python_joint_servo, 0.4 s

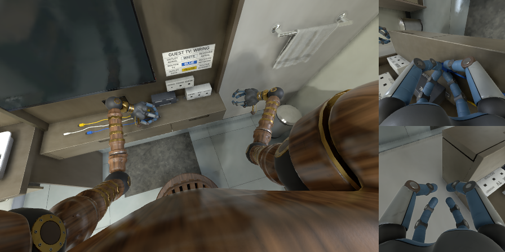R joints 55 18 -13 77 49 -88 -76, 650 -532 1, 54 46 -70, 59 39 71, 38, tips 0 -29 179, 29 0 179, 0 29 179, -29 0 179. L joints 19 15 -21 88 46 -96 -35, 645 77 23, 1 -65 -76, -72 52 -46, 13, tips 0 19 176, 13 0 174, 0 -13 174, -21 -4 178. Torso joints 376. Base. Camera 96 -18 870, 44 -12 -89, -26 -97 0
right.servo_j([0.962, 0.316, -0.233, 1.342, 0.854, -1.532, -1.334])
right.gripper.move(0.038)
right.move_thumb(0.000, -0.029, 0.179)
right.move_index(0.029, 0.000, 0.179)
right.move_middle(0.000, 0.029, 0.179)
right.move_ring(-0.029, 0.000, 0.179)
left.servo_j([0.336, 0.253, -0.369, 1.527, 0.811, -1.676, -0.606])
left.gripper.move(0.013)
left.move_thumb(0.000, 0.019, 0.176)
left.move_index(0.013, 0.000, 0.174)
left.move_middle(0.000, -0.013, 0.174)
left.move_ring(-0.021, -0.004, 0.178)
torso.move(0.376)
base.move(0.000, 0.000, 0.000)

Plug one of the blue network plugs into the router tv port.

right.servo_j([0.963, 0.316, -0.233, 1.344, 0.854, -1.533, -1.334])
left.servo_j([0.322, 0.234, -0.364, 1.588, 0.805, -1.656, -0.520])
left.gripper.move(0.000)
left.move_thumb(0.000, 0.015, 0.175)
left.move_index(0.010, 0.000, 0.173)
left.move_middle(0.000, -0.010, 0.173)
left.move_ring(-0.011, 0.003, 0.173)
